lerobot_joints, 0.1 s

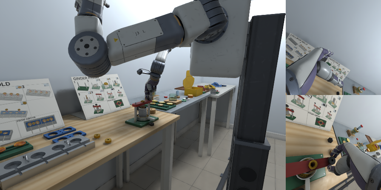R joints 96 34 -130 127 -129 90 -28, 423 -200 144, -1 0 -100, 65 -76 -1, 33, tips 15 23 124, 24 71 126, 7 71 125, -10 40 66, -21 39 59. L joints 62 35 -13 117 63 -85 96, 552 138 605, 24 -91 -34, -95 -29 9, 96, tips 15 12 123, 21 -106 124, 4 -106 125, -13 -107 122, -28 -104 102. Torso joints 836. Base. Camera 2 779 368, 42 -89 -19, -90 -43 1
{"right_j1.pos": 96.1, "right_j2.pos": 33.6, "right_j3.pos": -129.9, "right_j4.pos": 127.1, "right_j5.pos": -128.7, "right_j6.pos": 90.2, "right_j7.pos": -28.1, "right_grip.pos": 35, "right_thumb_x.pos": 15.5, "right_thumb_y.pos": 22.8, "right_thumb_z.pos": 124.4, "right_index_x.pos": 24.2, "right_index_y.pos": 71.1, "right_index_z.pos": 125.7, "right_middle_x.pos": 6.8, "right_middle_y.pos": 70.9, "right_middle_z.pos": 124.9, "right_ring_x.pos": -10.0, "right_ring_y.pos": 39.9, "right_ring_z.pos": 66.0, "right_little_x.pos": -21.5, "right_little_y.pos": 39.1, "right_little_z.pos": 59.3, "left_j1.pos": 62.3, "left_j2.pos": 35.2, "left_j3.pos": -13.2, "left_j4.pos": 117.0, "left_j5.pos": 63.2, "left_j6.pos": -85.2, "left_j7.pos": 96.3, "left_grip.pos": 100, "left_thumb_x.pos": 15.0, "left_thumb_y.pos": 12.0, "left_thumb_z.pos": 123.1, "left_index_x.pos": 21.1, "left_index_y.pos": -105.6, "left_index_z.pos": 124.2, "left_middle_x.pos": 4.0, "left_middle_y.pos": -106.2, "left_middle_z.pos": 125.3, "left_ring_x.pos": -12.6, "left_ring_y.pos": -106.9, "left_ring_z.pos": 121.5, "left_little_x.pos": -28.1, "left_little_y.pos": -104.4, "left_little_z.pos": 102.2, "t1.pos": 835.7, "forward.pos": 0.0, "left.pos": 0.0, "turn_left.pos": 0.0}

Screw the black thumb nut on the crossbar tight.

{"right_j1.pos": 95.0, "right_j2.pos": 45.2, "right_j3.pos": -131.5, "right_j4.pos": 133.3, "right_j5.pos": -149.3, "right_j6.pos": 78.8, "right_j7.pos": -55.2, "right_grip.pos": 34, "right_thumb_x.pos": 15.6, "right_thumb_y.pos": 22.3, "right_thumb_z.pos": 124.4, "right_index_x.pos": 24.2, "right_index_y.pos": 71.2, "right_index_z.pos": 125.7, "right_middle_x.pos": 6.8, "right_middle_y.pos": 70.9, "right_middle_z.pos": 124.9, "right_ring_x.pos": -10.1, "right_ring_y.pos": 39.8, "right_ring_z.pos": 66.3, "right_little_x.pos": -20.8, "right_little_y.pos": 39.3, "right_little_z.pos": 59.0, "left_j1.pos": 62.5, "left_j2.pos": 35.2, "left_j3.pos": -13.4, "left_j4.pos": 117.0, "left_j5.pos": 63.2, "left_j6.pos": -85.2, "left_j7.pos": 96.5, "left_grip.pos": 100, "left_thumb_x.pos": 15.0, "left_thumb_y.pos": 12.0, "left_thumb_z.pos": 123.1, "left_index_x.pos": 21.1, "left_index_y.pos": -105.6, "left_index_z.pos": 124.2, "left_middle_x.pos": 4.0, "left_middle_y.pos": -106.2, "left_middle_z.pos": 125.3, "left_ring_x.pos": -12.6, "left_ring_y.pos": -106.9, "left_ring_z.pos": 121.5, "left_little_x.pos": -28.2, "left_little_y.pos": -104.4, "left_little_z.pos": 102.2, "t1.pos": 835.9, "forward.pos": 0.0, "left.pos": 0.0, "turn_left.pos": 0.0}
